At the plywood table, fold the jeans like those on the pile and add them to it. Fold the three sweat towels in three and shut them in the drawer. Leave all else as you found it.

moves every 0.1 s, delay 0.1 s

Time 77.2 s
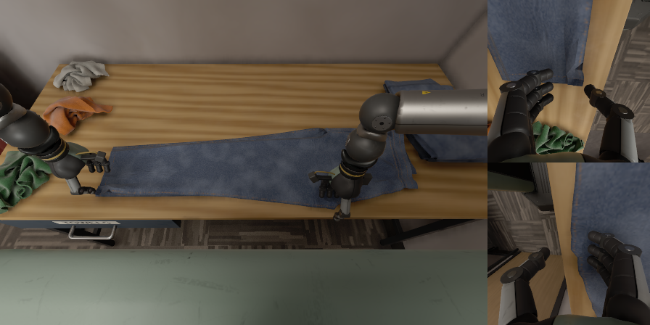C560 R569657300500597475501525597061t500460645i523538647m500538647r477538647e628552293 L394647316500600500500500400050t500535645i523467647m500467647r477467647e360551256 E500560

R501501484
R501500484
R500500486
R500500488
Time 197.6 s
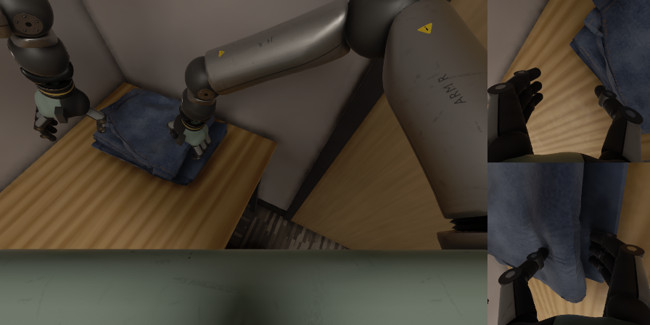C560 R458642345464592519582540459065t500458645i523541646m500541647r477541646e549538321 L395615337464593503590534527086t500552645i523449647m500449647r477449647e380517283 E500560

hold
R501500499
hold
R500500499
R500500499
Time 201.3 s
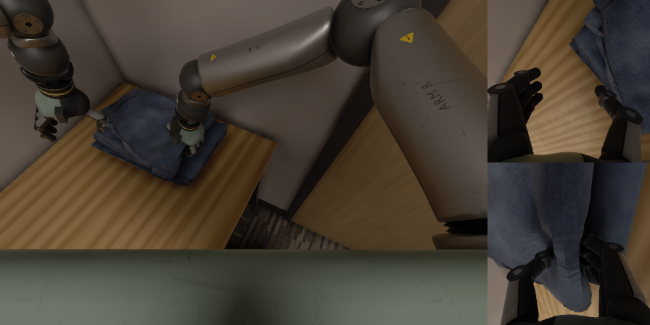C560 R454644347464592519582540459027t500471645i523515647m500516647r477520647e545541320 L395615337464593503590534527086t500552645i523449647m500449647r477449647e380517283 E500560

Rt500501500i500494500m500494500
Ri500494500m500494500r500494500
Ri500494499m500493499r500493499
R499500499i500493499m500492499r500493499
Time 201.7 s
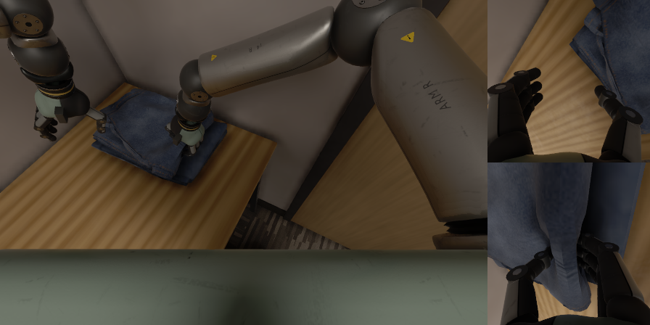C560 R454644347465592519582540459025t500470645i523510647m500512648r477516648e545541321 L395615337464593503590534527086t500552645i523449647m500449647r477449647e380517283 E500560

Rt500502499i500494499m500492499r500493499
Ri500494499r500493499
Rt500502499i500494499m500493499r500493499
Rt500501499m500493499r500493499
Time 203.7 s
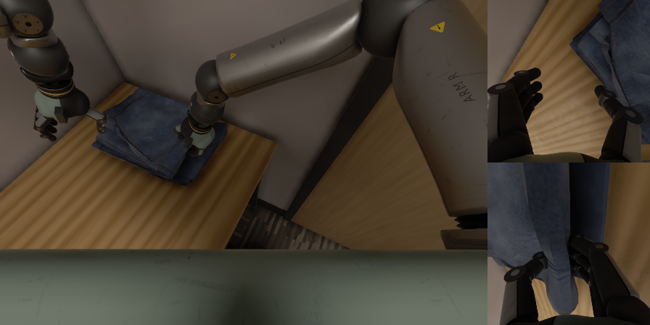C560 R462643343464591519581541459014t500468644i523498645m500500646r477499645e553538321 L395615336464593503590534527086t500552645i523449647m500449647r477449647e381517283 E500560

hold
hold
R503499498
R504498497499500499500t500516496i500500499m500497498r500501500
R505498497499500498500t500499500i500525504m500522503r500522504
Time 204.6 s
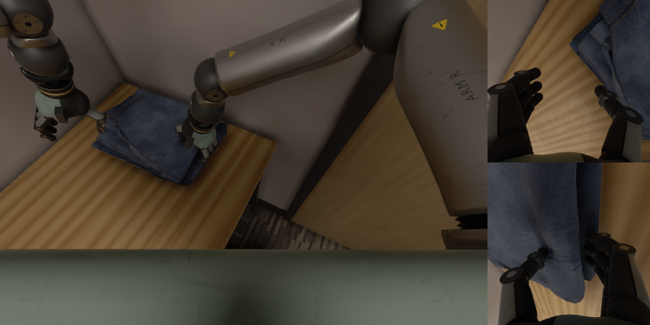C560 R464643342467593517583537458065t500454645i523541648m500537649r477538649e553537321 L395615337464593503590534527086t500552645i523449647m500449647r477449647e380517283 E500560

R503499498499500498500t500496500i500506499m500510498r500512498
R503499498499500498500m500504499r500506499
R503498498499500498500m500501500r500501500
R503498498499500498500
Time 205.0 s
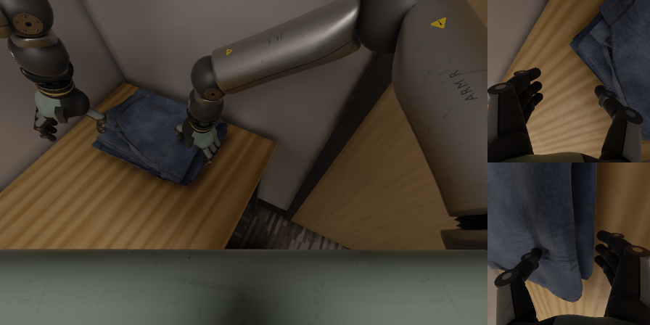C560 R465643342470594515584534457086t500447645i523551646m500551646r477552647e552537321 L395615337464593503590534527086t500552645i523449647m500449647r477449647e381517283 E500560

R503498498499500498500
R503499498499500498500
R504499498499500498500
R504499498499500498500
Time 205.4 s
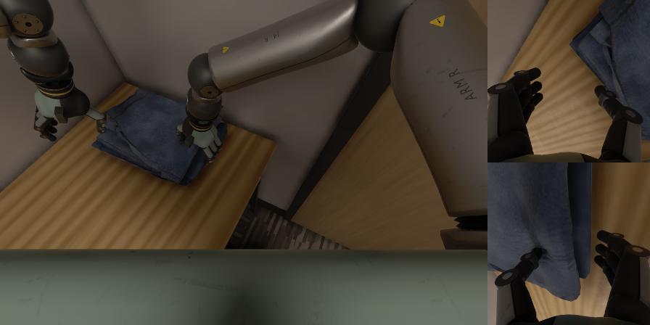C560 R466642341473595514585530457086t500447645i523551646m500551647r477551647e550536321 L395615337464593503590534527086t500552645i523449647m500449647r477449647e380517283 E500560

R503499498499500498500
R503499497499500498500
R503498497499500498500
R503498498
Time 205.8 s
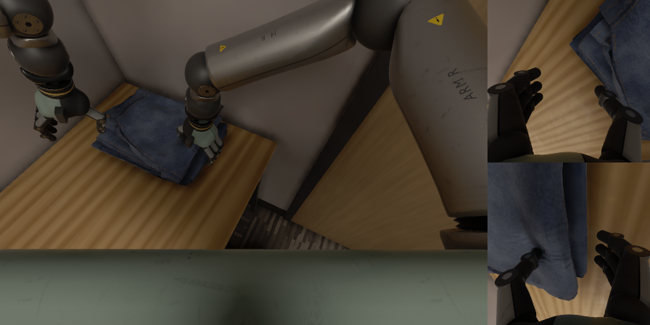C560 R467642341476596512586527456086t500447645i523551646m500551647r477551647e549535320 L395615337464593503590534527086t500552645i523449647m500449647r477449647e380517283 E500560

R503499499500500498500
R504499498499500498500
R504498498499500498500
R504498498499500498500
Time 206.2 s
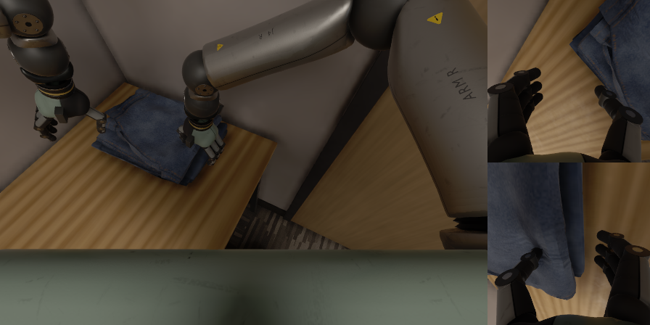C560 R468642340479597511586524456086t500447645i523551646m500551647r477551647e548535320 L395615337464593503590534527086t500552645i523449647m500449647r477449647e381517283 E500560

R503499498499500498500
R502499498
hold
Rt500501500
hold
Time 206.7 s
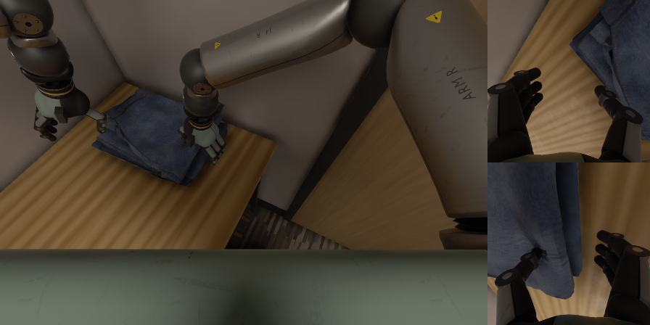C560 R469642340481598510587522456086t500447645i523551646m500551647r477551647e548534320 L395615337464593503590534527086t500552645i523449647m500449647r477449647e381517283 E500560

R501498499
R501493499
R501486499
R500478498
R500472497
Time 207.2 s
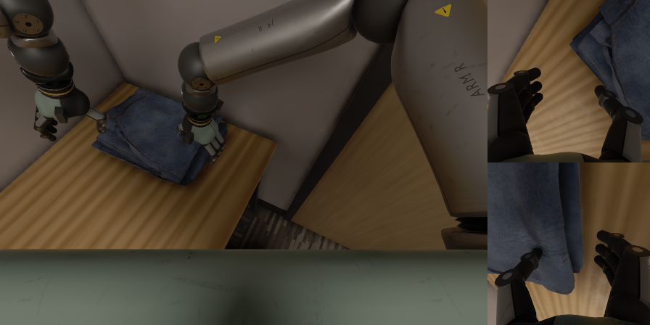C560 R469638340481598510587522456086t500447645i523551646m500551647r477551647e548532319 L395615337464593503590534527086t500552645i523449647m500449647r477449647e381517283 E500560

R496471494
R493474488
R489478483
R487482480
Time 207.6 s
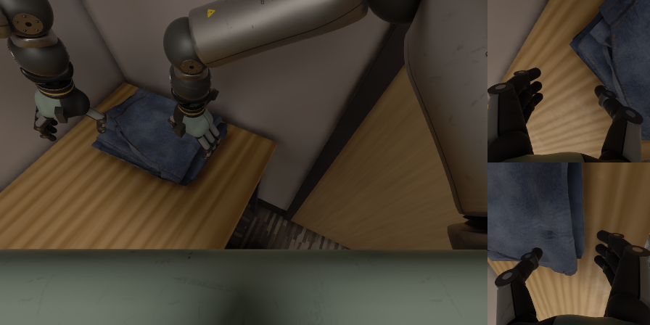C560 R466626336481598510587522456086t500447645i523551646m500551647r477551647e549525318 L395615337464593503590534527086t500552645i523449647m500449647r477449647e380517283 E500560

R485485478
R484486478e484491493
R485487478
R485488477
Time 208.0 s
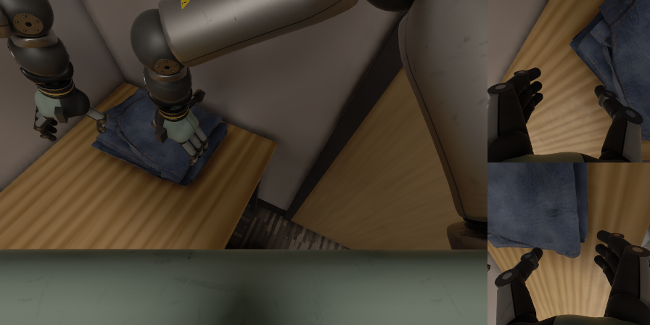C560 R459620327481598510587522456086t500447645i523551646m500551647r477551647e544521315 L395615337464593503590534527086t500552645i523449647m500449647r477449647e381517283 E500560

R486489480
R489490483
R492492487
R495495491
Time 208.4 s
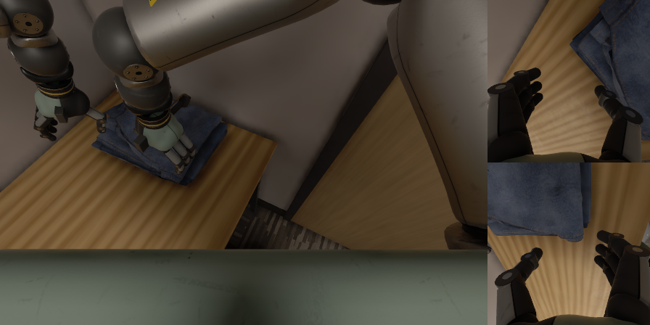C560 R454615319481598510587522456086t500447645i523551646m500551647r477551647e538518313 L395615337464593503590534527086t500552645i523449647m500449647r477449647e381517283 E500560

R498497495
hold
hold
hold
B498502502
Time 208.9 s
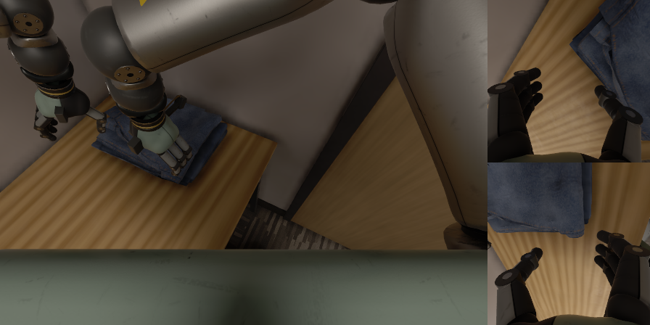C560 R452614318481598510587522456086t500447645i523551646m500551647r477551647e537518312 L395615337464593503590534527086t500552645i523449647m500449647r477449647e381517283 E500560

B494506507
B489510512
B484513517
B479517522
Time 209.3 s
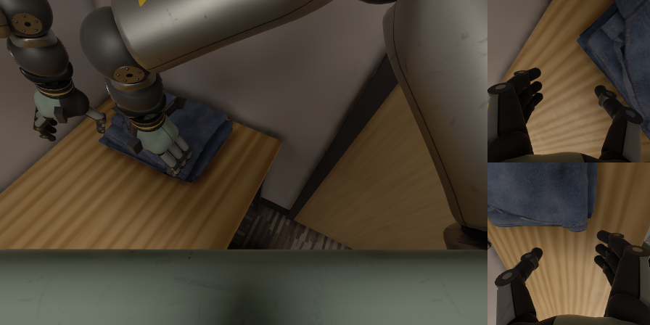C560 R452615317481598509587522456086t500447645i523551646m500551647r477551647e537518312 L395615336464593503590534527086t500552645i523449647m500449647r477449647e381517284 E500560

B475521526
B471524530
B468527535
R501499499 B464530540
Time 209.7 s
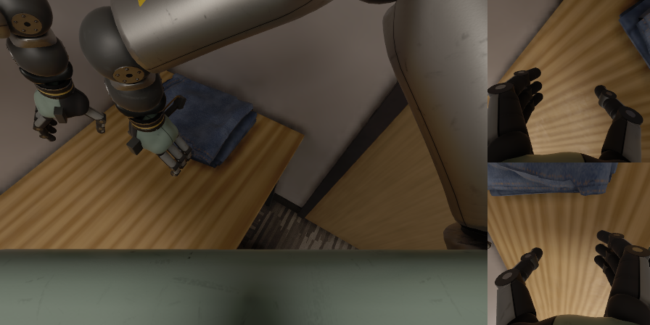C560 R452614317481598510587522456086t500447645i523551646m500551647r477551647e539518313 L395615336464593503590534527086t500552645i523449647m500449647r477449647e383517286 E500560

B460532542
B457535545
B453538549
B450539553
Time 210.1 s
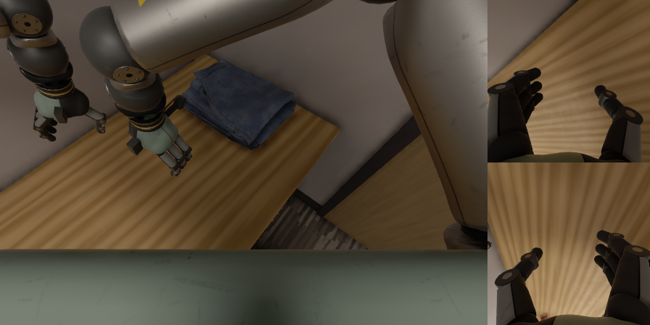C560 R452614317481598510587522456086t500447645i523551646m500551647r477551647e540517313 L395614336464593503590534527086t500552645i523449647m500449647r477449647e384517287 E500560

B448540555
B447542556
B446543557
B444545559
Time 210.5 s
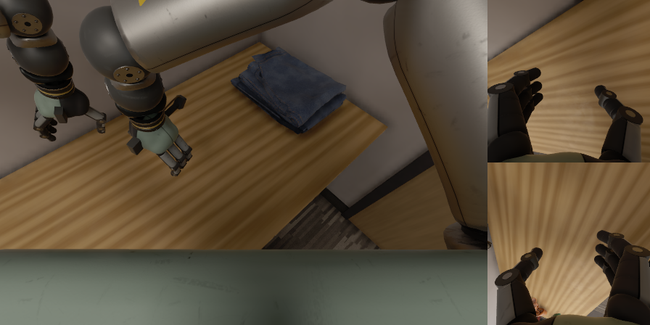C560 R452614317481598510587521456086t500447645i523551646m500551647r477551647e542517314 L395615336464593503590534527086t500552645i523449647m500449647r477449647e385517289 E500560

B443545560
B444544559
B443545560
B444544559
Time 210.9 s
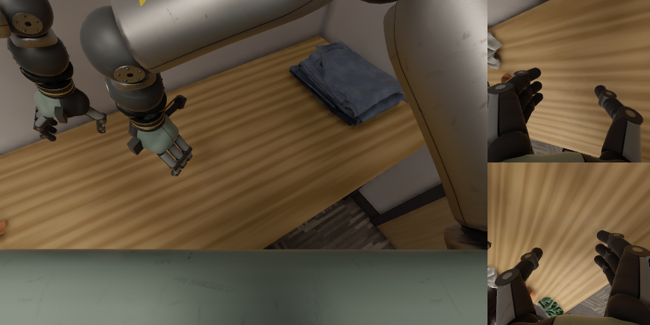C560 R453614317481598510587521456086t500447645i523551646m500551647r477551647e542517314 L395615336464593503590534527086t500552645i523449647m500449647r477449647e385517289 E500560

B445543558
B447542556
B448541554
B450540552
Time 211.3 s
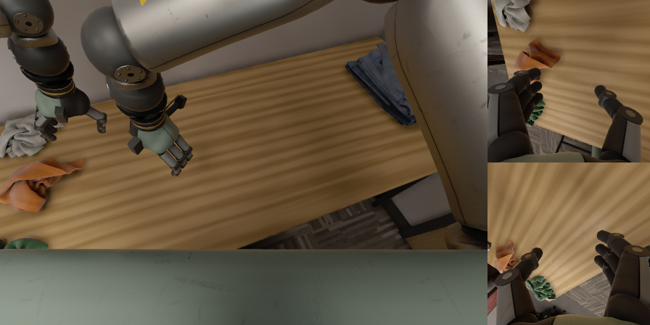C560 R453614318481598510587521456086t500447645i523551646m500551647r477551647e542518314 L395615337464593503590534527086t500552645i523449647m500449647r477449647e385517289 E500560

B453538550
B456536548
B459533544
B462531540
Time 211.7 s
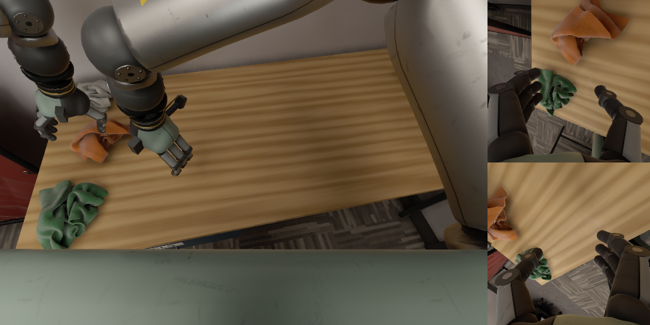C560 R453614318481598510587521456086t500447645i523551646m500551647r477551647e541518314 L396615337464593503590534527086t500552645i523449647m500449647r477449647e385517288 E500560

R502499499 B466528536
B470524532
B474521528
B479518523
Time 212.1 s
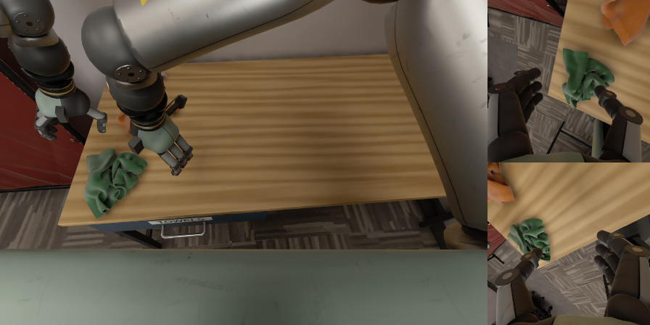C560 R453614318481598510587521456086t500447645i523551646m500551647r477551647e540518313 L396615337464593503590534527086t500552645i523449647m500449647r477449647e383517287 E500560

B483515519
B487511514
B492507509
B496503504
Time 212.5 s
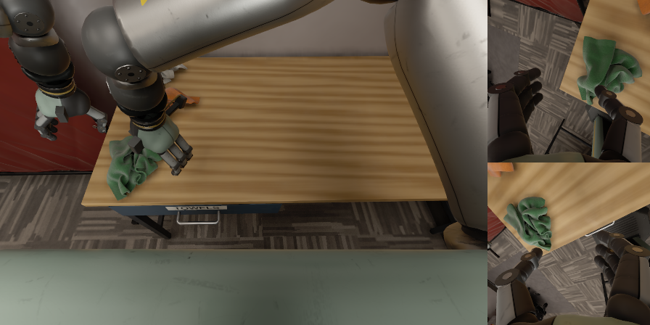C560 R453614318481598510587521456086t500447645i523551646m500551647r477551647e538518313 L396615337464593503590534527086t500552645i523449647m500449647r477449647e382517285 E500560

hold
hold
hold
hold
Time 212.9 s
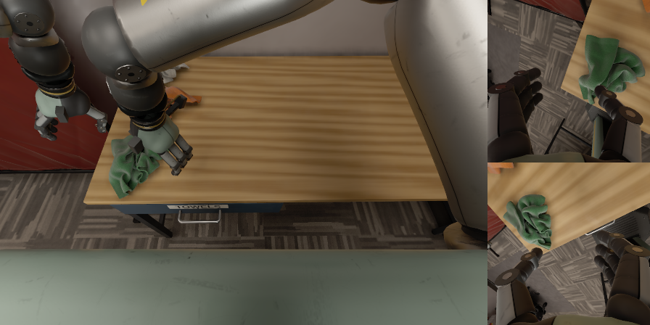C560 R452614318481598510587522456086t500447645i523551646m500551647r477551647e537518312 L395614337464593503590534527086t500552645i523449647m500449647r477449647e381517283 E500560

hold
hold
hold
hold
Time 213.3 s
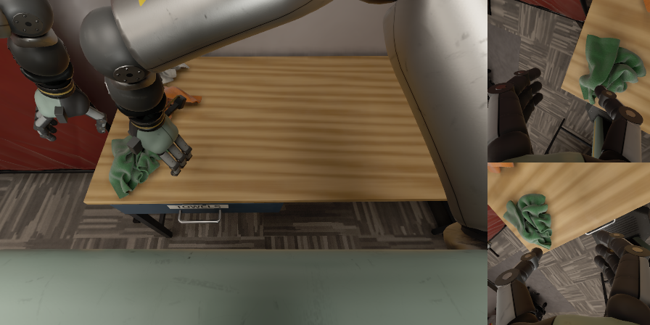C560 R452614318481598510587522456086t500447645i523551646m500551647r477551647e537518312 L395615337464593503590534527086t500552645i523449647m500449647r477449647e381517283 E500560

R509499500500503500500 L502499498501496499500t500503500i500498500m500498500r500498500
R518499501500506500500 L503499497502492498500t500504500i500497500m500497500r500497500
R529498502500510500500 L505499496503489496500
R537498503499513500500 L506499495504485495500
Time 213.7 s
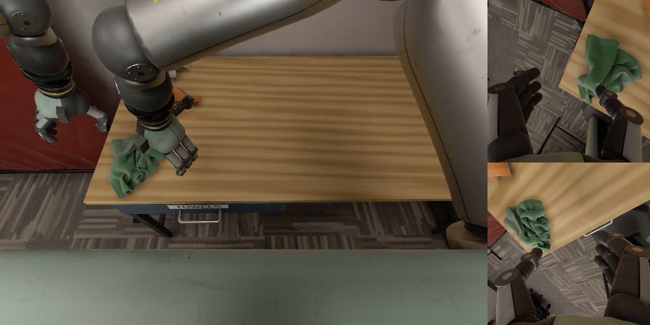C560 R458614318482598511584521450086t500447645i523551646m500551647r477551647e540517313 L396615336466594502588531535090t500554645i523447647m500447647r477447647e380517283 E500560

R539498503499514500500 L506499495504484495500
R539498504499514499500 L506500495504484495500
R538498504499514499500 L506500495504483495500
R539498504499514499500 L506500494504483495500
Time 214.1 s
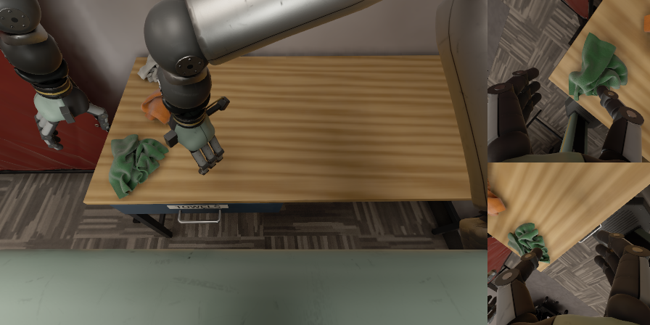C560 R474614321484598513572520433086t500447645i523551646m500551647r477551647e553517315 L398615334473596500579522557092t500556645i523446647m500446647r477446647e377520281 E500560

R539498504499514499500 L506500494504484495500
R539498503499514499500e529496498 L506499495504484495500
R539498503500514499500 L506499495504483495500
R538498504500514499500 L506500495504483495500
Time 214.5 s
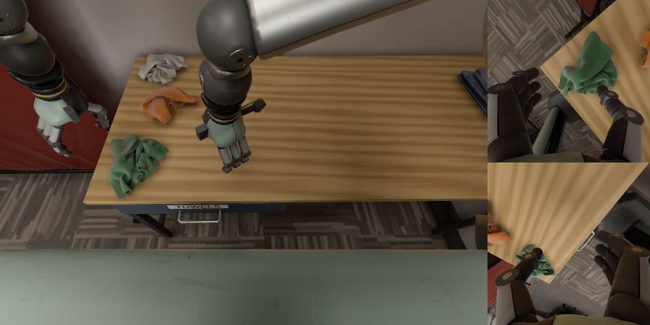C560 R491613323488598515556519419086t500447645i523551646m500551647r477551647e567516315 L400615332480598500563512577092t500556645i523446647m500446647r477446647e374522277 E500560

R538498504499513499500 L506500494504484494500e494504491
R538498504499513499500 L505500495504484494500
R539498503499514499500 L505500495504484495500
R538498503499514500500 L505500494504484495500
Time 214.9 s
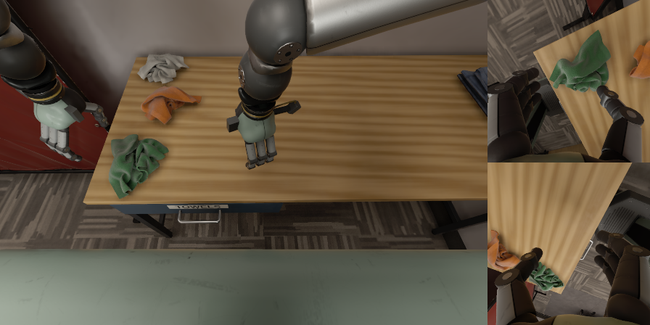C560 R508612325492598516538518409086t500447645i523551646m500551647r477551647e581516313 L403616331489599502542503591092t500556645i523446647m500446647r477446647e371524273 E500560

R538498504499514500500 L505499494504484495500
R539498504499514499500e526493487 L504499494504483495500
R539498504499514499500e522486483 L504500495504484495500
R537498503499514499500e524494485 L504500495504484495500
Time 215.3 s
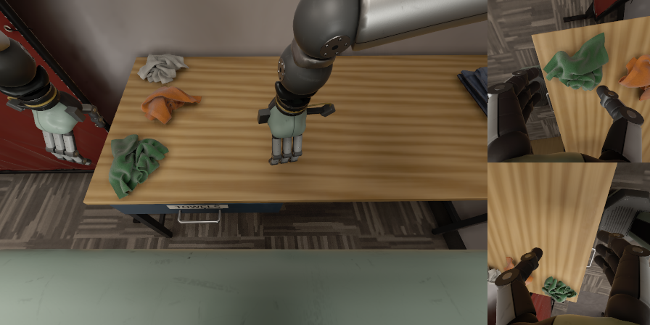C560 R525612328496599515517516403086t500447645i523551646m500551647r477551647e594515309 L404616328495600506517495598092t500556645i523446647m500446647r477446647e367529267 E500560

R535498501500514500500e526502486 L503500494503484495500
R534499500500515501500e527504486 L503500495502483496500
R531499498500516502500e525505486 L504500495501483498500
R529499497500517502500 L504500495501483498500
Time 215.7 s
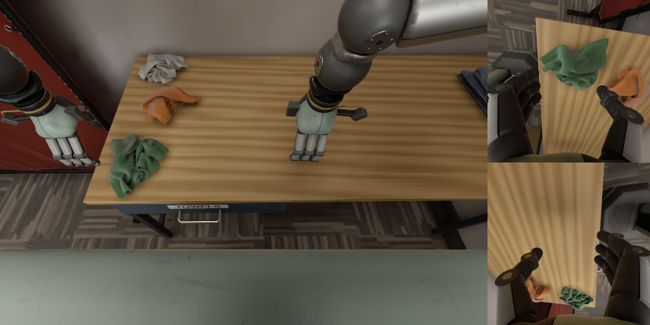C560 R540612329499599515494515401086t500447645i523551646m500551647r477551647e607514302 L406616327500600510491490599092t500556645i523446647m500446647r477446647e364533263 E500560

R527498497500517503500 L503500495500483498500
R526498496501517503500 L502500495500482498500
R527499495501518503500 L502500495500482498500
R527499495500518503500 L502500495500483498500
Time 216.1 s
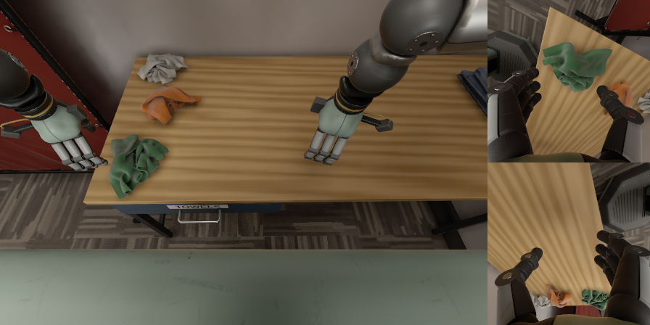C560 R552611328498599516468515406086t500447645i523551646m500551647r477551647e618517294 L407617325500599510464491593092t500556645i523446647m500446647r477446647e363534262 E500560

R527499495500517503500 L502500495500483499500
R527499495500517503500 L501500495500482499500
R526498495500517503500e518506479 L501500495500482498500e500499499
R526498495500517502500 L501500495500483498500e500499499
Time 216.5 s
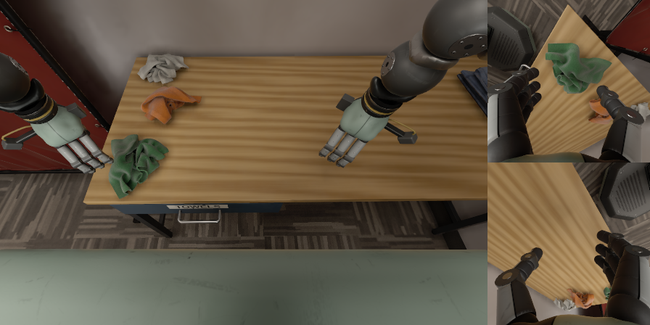C560 R564611326498599517443513419086t500447645i523551646m500551647r477551647e628522285 L407617323500600510440492580092t500556645i523446647m500446647r477446647e363535261 E500560

R526499495501518502500 L500500495500483498500e500500499
R526499495501518503500 L500501495500483498500
R526498496500517503500 L501500495500483499500
R527499496500517503500 L501500495500482499500
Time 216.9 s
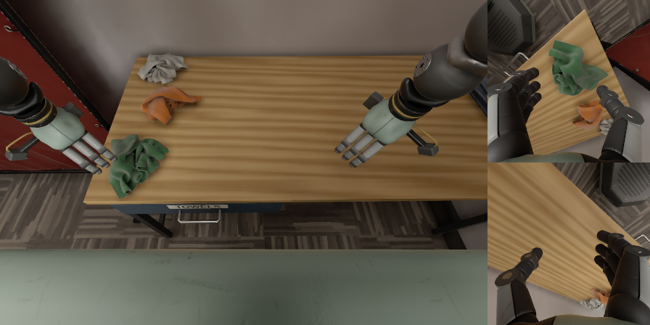C560 R575610324498598518423510437086t500447645i523551646m500551647r477551647e637526274 L407618322500600510421494561092t500556645i523446647m500446647r477446647e362535259 E500560

R527499495500517503500 L500500495501482498500
R526499495500518503500 L500500495501483498500
R525498495501517502500 L500500495500483498500
R526498496501517502500e508511480 L500501495500482498500
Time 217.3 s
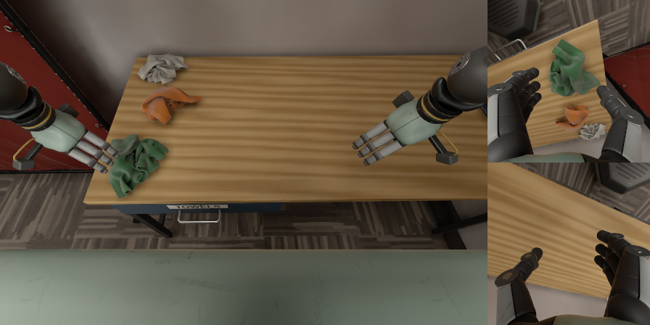C560 R587610323498598519409506460086t500447645i523551646m500551647r477551647e643533264 L407618320500599510407496538092t500556645i523446647m500446647r477446647e361537258 E500560

R526499496500517503500e507505478 L500501495500483498500
R526499496500517503500e505502479 L500500495500483498500
R523498496500516502500e504502483 L500500496500485499500
R519498497500513502500e503500486 L500500496500487499500
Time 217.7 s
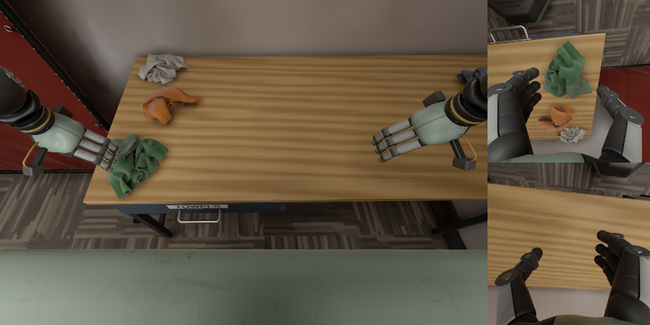C560 R599609322499598519401502485086t500447645i523551646m500551647r477551647e646537254 L407619318500599510401499512092t500556645i523446647m500446647r477446647e361538257 E500560

R513499498500510501500e502501492 L500500497500490499500
R508499498500507500500e501499496 L500500498500493499500
R504500498500503500500e501499497
Re500497499
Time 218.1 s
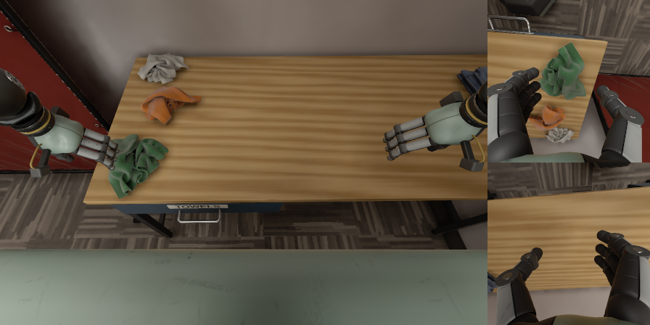C560 R604609321500598520400500498086t500447645i523551646m500551647r477551647e647538249 L407619318500600510400500498092t500556645i523446647m500446647r477446647e361539257 E500560

hold
R500500499
Lt500496500i500501500m500501500r500501500
L498501502500502500500t500492500i500505500m500505500r500504500
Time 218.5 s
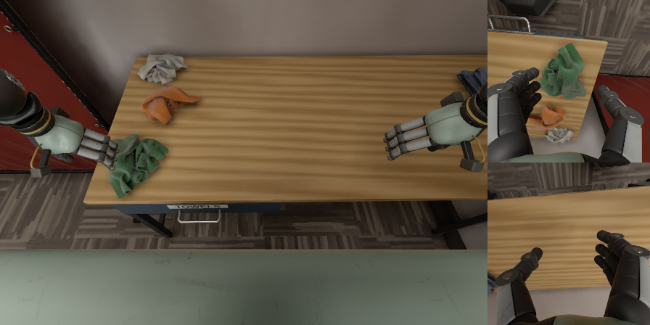C560 R604610321500598520400500498086t500447645i523551646m500551647r477551647e648538249 L407619318500600510400500498092t500556645i523446647m500446647r477446647e361539257 E500560

L496503507499505500500t500489500i500508500m500508500r500508500
R500499499 L495506512499508501500t500490500i500511500m500511500r500510500
L494508516499510501500t500493500i500512500m500511500r500511500
L493508518499510500500t500495500i500512500m500512500r500511500e506491514
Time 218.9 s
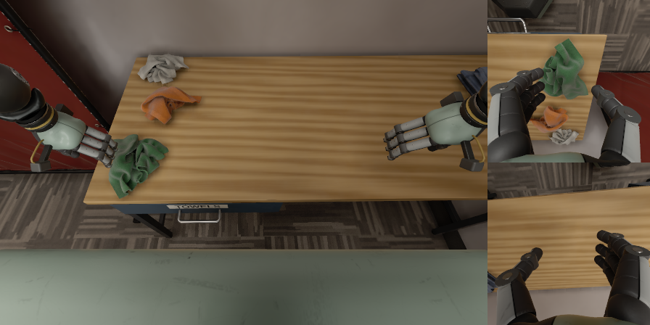C560 R604609321500598520400500498086t500447645i523551646m500551647r477551647e648538249 L405621322500600509400499507073t500546645i523455647m500455647r477454647e361538259 E500560

L493508518498510500500t500496500i500512500m500512500r500512500
L492508517499511501500t500495500i500512500m500512500r500512500
L492509517499511501500t500492500i500512500m500512500r500512500
L493508517499511500500t500490500i500505500m500505500r500511500
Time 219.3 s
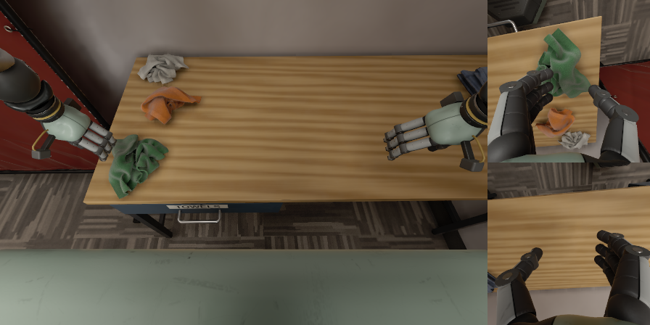C560 R604610321500598520400500498086t500447645i523551646m500551647r477551647e647538249 L402625330500600506403499524054t500541645i523469647m500469647r477468647e364535265 E500560

R500499499 L493508517499511500500t500488500i500505500m500505500r500506500
L492508517499510501500t500488500i500503500m500504500r500504500
L493508517499510501500t500493499i500506499m500506499r500505499
L494509516498511501500t500499500i500501500m500501500r500501500e509503519
